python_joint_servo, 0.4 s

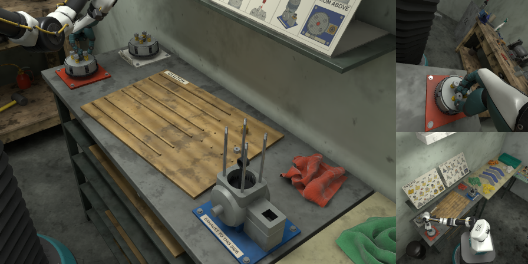R joints 44 16 60 50 -112 -94, 526 -270 102, 0 1 -100, -14 99 1, 18, tips 15 30 124, 23 63 125, 6 63 125, -10 40 66, -21 39 59. Torso joints 449. Base. Camera -740 -844 759, 78 10 -61, 13 -99 0
arm.servo_j([0.775, 0.278, 1.048, 0.880, -1.952, -1.634])
arm.gripper.move(0.018)
arm.move_thumb(0.015, 0.030, 0.124)
arm.move_index(0.023, 0.063, 0.125)
arm.move_middle(0.006, 0.063, 0.125)
arm.move_ring(-0.010, 0.040, 0.066)
arm.move_little(-0.021, 0.039, 0.059)
torso.move(0.449)
base.move(0.000, 0.000, 0.000)

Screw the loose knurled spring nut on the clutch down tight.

arm.servo_j([0.755, 0.284, 1.081, 0.891, -1.935, -1.595])
arm.gripper.move(0.012)
arm.move_thumb(0.015, 0.034, 0.124)
arm.move_index(0.023, 0.060, 0.125)
arm.move_middle(0.006, 0.059, 0.125)
arm.move_ring(-0.010, 0.041, 0.066)
arm.move_little(-0.021, 0.039, 0.060)
